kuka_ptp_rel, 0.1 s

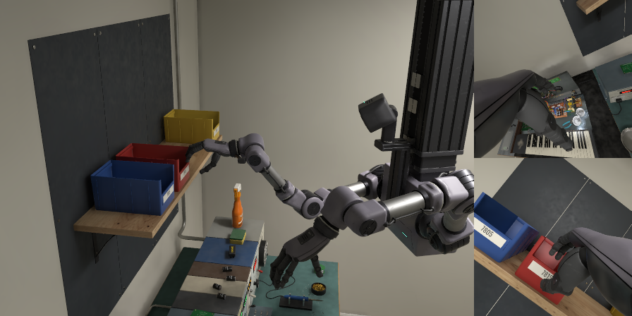R joints 77 -12 64 -27 -63 14, 787 -205 89, 67 -15 -73, 71 -15 69, 51, tips 15 14 124, 23 80 125, 5 79 125, -14 79 122, -35 80 109. L joints -22 144 72 -24 47 165, 592 424 17, 0 0 -100, -100 0 0, 96, tips 15 12 123, 26 -105 124, 5 -106 125, -16 -106 122, -40 -102 103. Torso joints 717. Base. Camera 919 1400 705, -16 -92 -35, -98 17 0

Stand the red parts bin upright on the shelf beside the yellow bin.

R: PTP_REL {A1 0.08, A2 0.04, A3 -0.35, A4 -0.01, A5 0.24, A6 0.13}
R: GRIP(49.6)
R: SET_thumb({thumb_x 0.0, thumb_y 1.5, thumb_z 0.0})
R: SET_ring({ring_x -0.1, ring_y -1.1, ring_z 0.0})
R: SET_little({little_x 0.8, little_y -1.2, little_z 0.1})
